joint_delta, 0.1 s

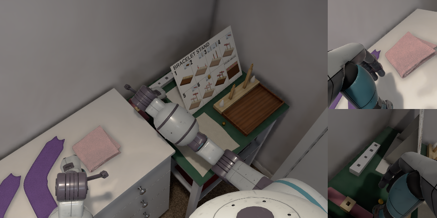R joints 49 11 -26 85 -10 -105 92, 805 -196 109, 18 13 -97, 28 -96 -7, 41, tips 21 27 153, 30 89 154, 5 89 154. L joints 32 29 -8 134 26 -109 27, 560 241 265, -1 0 -100, -100 0 1, 60, tips 21 -18 153, 30 -98 154, 6 -98 154. Torso joints 539. Base. Camera 42 192 1364, 47 -28 -83, -51 -86 0

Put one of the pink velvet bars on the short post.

R568449506347500512542501t500499500i500501500m500500500 L498500501499501502500501t500500500i500500500m500500500 B500500500
